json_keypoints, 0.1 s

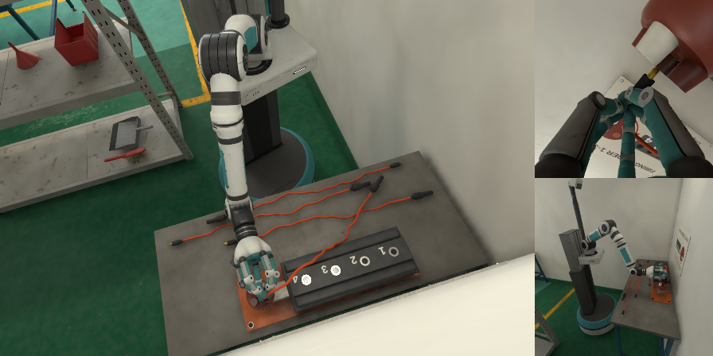R 747 -366 1019, 97 -24 1, 23 94 26, 4, tips 0 -5 141, 9 -12 144, 13 6 144, 3 9 140, -9 1 142. Base. Camera 853 -335 1828, -42 16 -89, 52 85 -9
{"arm": {"points": [630.2, -337.4, 1017.6, 744.0, -377.3, 1015.5, 749.5, -354.8, 1021.7], "thumb": [0.0, -5.5, 141.4], "index": [9.2, -12.2, 143.9], "middle": [13.1, 6.3, 143.7], "ring": [3.1, 9.5, 140.5], "little": [-8.9, 1.4, 141.7]}, "base": [0.0, 0.0, 0.000]}

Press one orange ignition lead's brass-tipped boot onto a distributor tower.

{"arm": {"points": [629.4, -336.9, 1013.4, 741.6, -383.1, 1008.5, 750.2, -348.2, 1018.1], "thumb": [0.0, 11.5, 127.4], "index": [-20.8, 6.8, 114.9], "middle": [-12.9, -17.7, 115.7], "ring": [12.1, -16.5, 117.5], "little": [20.1, 5.4, 116.7]}, "base": [-0.2, 0.0, 0.000]}
